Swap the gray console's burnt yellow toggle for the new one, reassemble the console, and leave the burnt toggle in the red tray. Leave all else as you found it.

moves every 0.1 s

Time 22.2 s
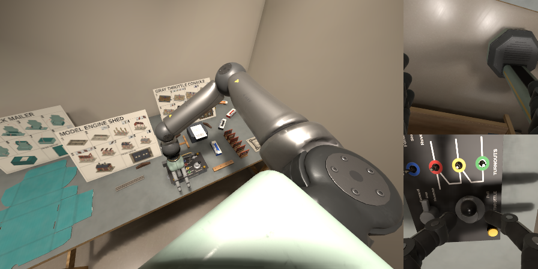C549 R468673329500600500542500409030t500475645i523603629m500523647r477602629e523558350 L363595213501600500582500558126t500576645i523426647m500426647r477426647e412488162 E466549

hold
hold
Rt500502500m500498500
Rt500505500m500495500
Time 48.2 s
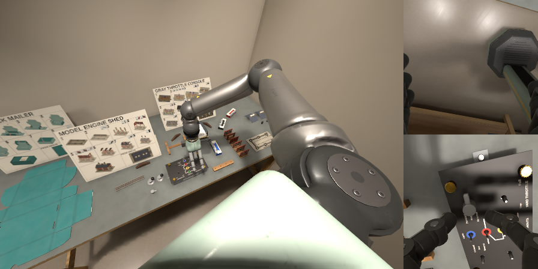C549 R487667352500600500529500404031t500475644i523602629m500523646r477602630e549556353 L363594213501600500582500558126t500576645i523426647m500426647r477426647e412488162 E466549

R499509499
R499514500
R499515500
R501511499
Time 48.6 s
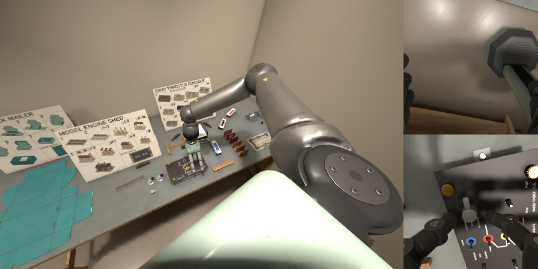C549 R486673352500600500529500404031t500475644i523602629m500523646r477602630e547559353 L363594213501600500582500558126t500576645i523426647m500426647r477426647e412488162 E466549

hold
hold
hold
Rt500503500m500498500
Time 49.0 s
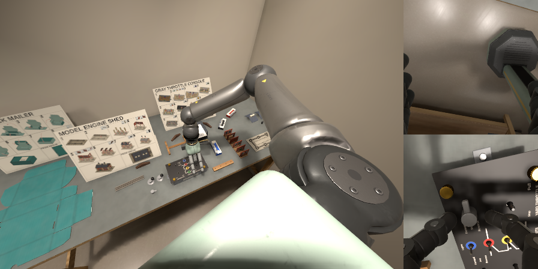C549 R487674352500600500529500404031t500475644i523602629m500523646r477602630e547560353 L363594213501600500582500558126t500576645i523426647m500426647r477426647e412488162 E466549

Rt500504500m500496500
hold
Rt500504500m500496500
Rt500504500m500496500
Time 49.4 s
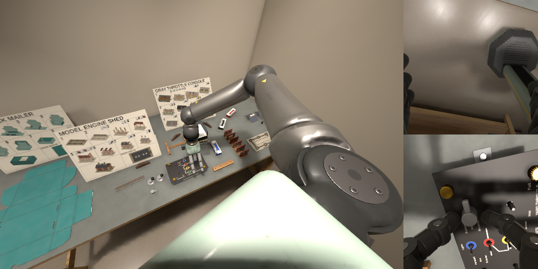C549 R487674352500600500529500404022t500479644i523602629m500519646r477602630e547560353 L363594213501600500582500558126t500576645i523426647m500426647r477426647e412488162 E466549

Rt500504500m500496500
Rt500504500m500496500
Rt500504500m500496500
Rt500504500m500496500
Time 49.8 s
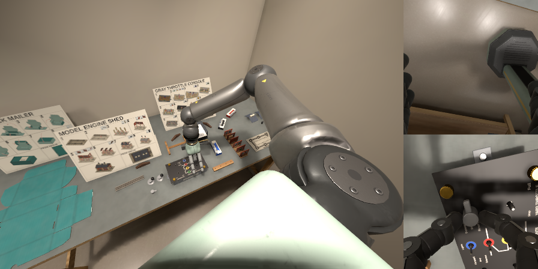C549 R487674352500600500529500404015t500483645i523602629m500516646r477602630e547560353 L363594213501600500582500558126t500576645i523426647m500426647r477426647e412488162 E466549

Rt500503499m500495498
Rt500511495i500497502m500482492r500498501
Rt500519491i500494505m500471484r500495504
Rt500521489i500492507m500469482r500493506
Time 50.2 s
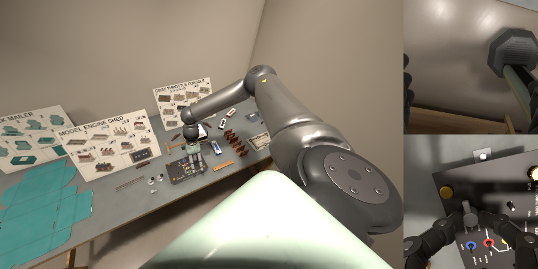C549 R487674352500600500529500404012t500484644i523598633m500514646r477598633e547560353 L363594213501600500582500558126t500576645i523426647m500426647r477426647e412488162 E466549

Rt500521490i500493505m500469483r500494505
Ri500495503r500496503
Ri500496503r500496503
Ri500494504
R501498500i500493504
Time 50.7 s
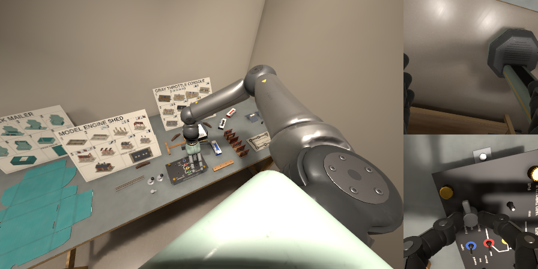C549 R487674352500600500529500404011t500485644i523590639m500513645r477590639e547560353 L363594213501600500582500558126t500576645i523426647m500426647r477426647e412488162 E466549

R501494500i500497502
R498488497i500498501
R494481493i500498501r500499500e494488500 Le497500502
R485484484500498500500i500499501
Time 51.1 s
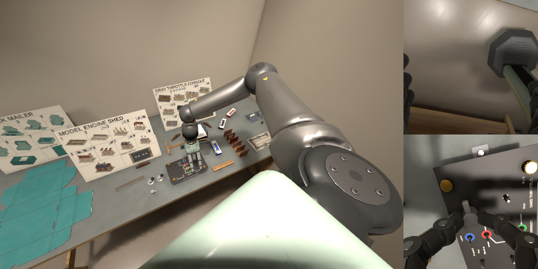C549 R485669350500600500529500404011t500485644i523585642m500513645r477589640e546557353 L363594213501600500582500558126t500576645i523426647m500426647r477426647e412488162 E466549

R472491471500497500500i500498501
R464496463499497499500i500499500r500496502
R462498462499496499500i500502499r500494503
R462500461499496500500i500500499r500493504e455504493
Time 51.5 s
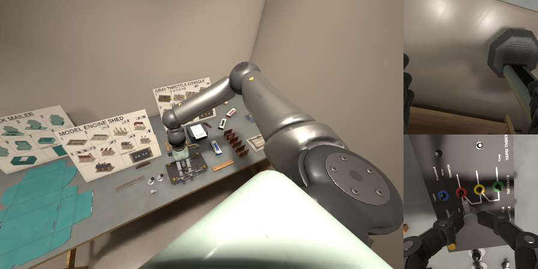C549 R471667336501600499534499406011t500485644i523584643m500513645r477585642e531558352 L363595213501600500582500558126t500576645i523426647m500426647r477426647e412488162 E466549

R464500461499496500500i500499500r500494503e455504490
R463499461499496500500i500499500r500495502e455506487
R463500462499496500500i500497501r500497501e455506484
R468508466500497501500i500496502r500498501
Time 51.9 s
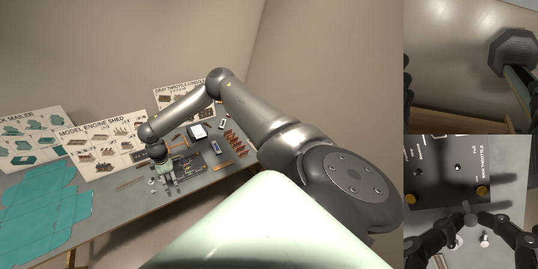C549 R455667319502600498540497408011t500485644i523583643m500513645r477579645e512560346 L363595213501600500582500558126t500576645i523426647m500426647r477426647e412488162 E466549

R476520474500498501500
R485528483i500496502
R494527493500499501500
R500519499
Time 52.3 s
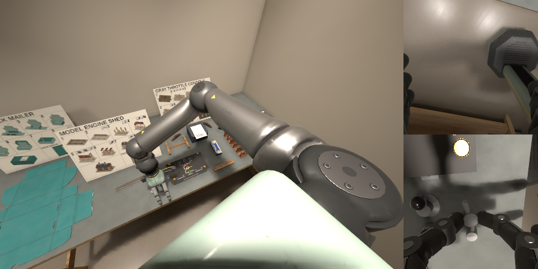C549 R447678312502600498542497409011t500485644i523578645m500513645r477578645e503568341 L364595213501600500582500558126t500576645i523426647m500426647r477426647e412488162 E466549

R502508500
R502501499500500500500
hold
hold
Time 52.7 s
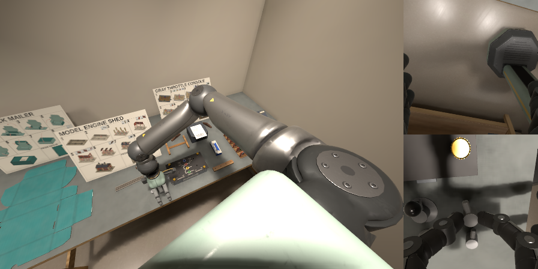C549 R447680311501600498542497409011t500485644i523578645m500513645r477578645e502569340 L363595213501600500582500558126t500576645i523426647m500426647r477426647e412488162 E466549

R501503501
R502508502
R502509501
R501506500t500516493m500476488
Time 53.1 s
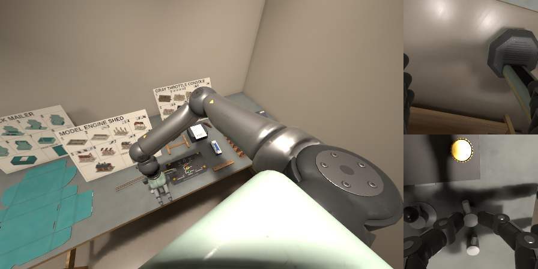C549 R447683312502600498542497409011t500485644i523578645m500513645r477578645e502571340 L363595213501600500582500558126t500576645i523426647m500426647r477426647e412488162 E466549

R501503499t500505498m500491497
Rt500499500m500500501
Rm500501500
Rt500499500
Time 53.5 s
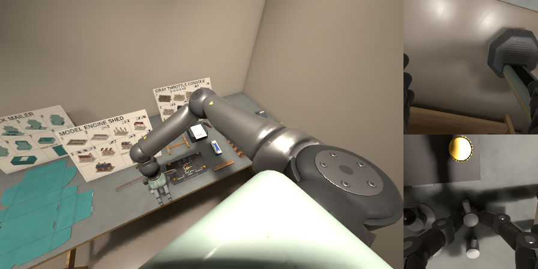C549 R447684312501600498542497409015t500483644i523578645m500515647r477578645e502572339 L363595213501600500582500558126t500576645i523426647m500426647r477426647e412488162 E466549

Rm500500499
Rt500497500m500502499
Rt500493500i500508496m500506500r500508496
Rt500492500i500514492m500508500r500514492
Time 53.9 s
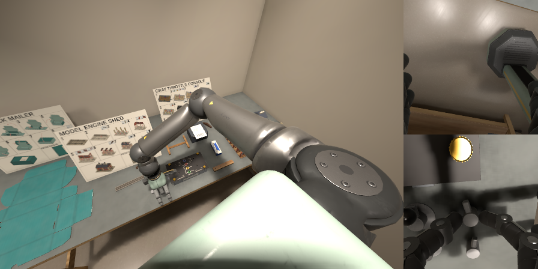C549 R447684312501600498542497409018t500482644i523578645m500517646r477578645e502572339 L363595213501600500582500558126t500576645i523426647m500426647r477426647e412488162 E466549

Rt500495501i500517489m500506501r500514492
Ri500515490r500513491
Ri500511492r500512491
Ri500509494r500510492
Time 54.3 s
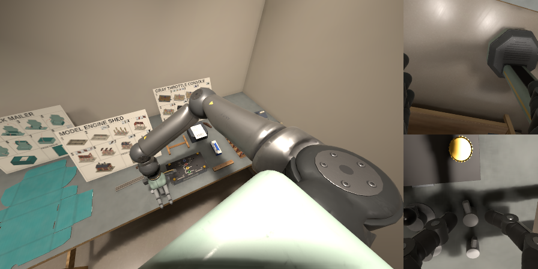C549 R447684312501600498542497409030t500476645i523595635m500523647r477594636e502572339 L363595213501600500582500558126t500576645i523426647m500426647r477426647e412488162 E466549

hold
hold
R501486500500501500500
R502473501500505500500i500501499r500501499
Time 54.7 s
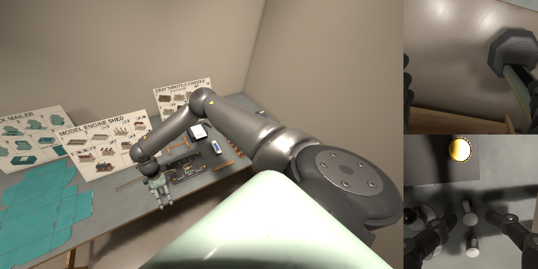C549 R447682312501600498542497409030t500476645i523602630m500523647r477602630e502571340 L363595213501600500582500558126t500576645i523426647m500426647r477426647e412488162 E466549

R505468502500518500500e510482508
R509470502500531500500t500502500m500498500
R510478504501539500500t500503499m500497499
R511487504501543501500t500510497i500497503m500486496r500497503
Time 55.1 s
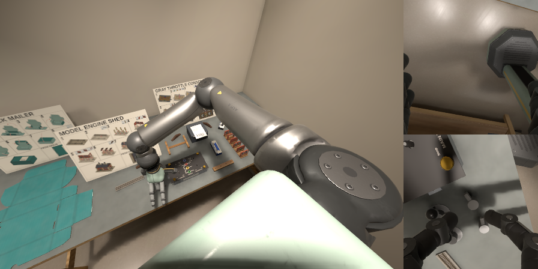C549 R449670313500600498510498401029t500476645i523602629m500523647r477602629e508565344 L363595213501600500582500558126t500576645i523426647m500426647r477426647e412488162 E466549

R511493504500544501500t500502500i500501500m500498500r500501500
R510497504500543500500t500507498i500498502m500491497r500498502e511506504
R510499504501544500500t500497501i500501499m500505502r500501499e509505503
R511499504501544500500e507498503
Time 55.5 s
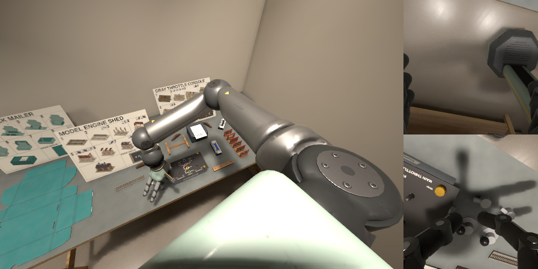C549 R454668315499600499439499421015t500482644i523601631m500515644r477600631e514568346 L363595213501600500582500558126t500576645i523426647m500426647r477426647e412488162 E466549

R511499504500544500500m500505502r500503497e507497503
R510499504500543500500t500498501e509502503
R511500504500543500500i500502498e508499503
R511500505501544500500r500504497e507496503
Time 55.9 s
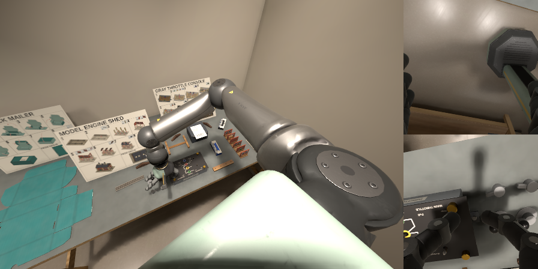C549 R458668317499600499403499475023t500479645i523601631m500519646r477600631e517568348 L363595213501600500582500558126t500576645i523426647m500426647r477426647e412488162 E466549

R510500505501544500500e509501503
R510500504500542500500r500503497e507501502
R509499503500535500500r500501499e504494502
R506499502500525500500e504495502
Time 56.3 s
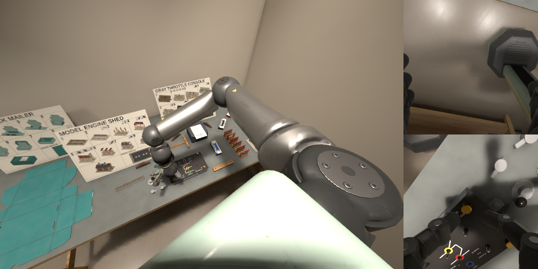C549 R462668319500600500407500535023t500478645i523601631m500519646r477603629e520566348 L363595213501600500582500558126t500576645i523426647m500426647r477426647e412488162 E466549

R504499501500513500500
hold
hold
R503508500t500502500i500502498m500499500
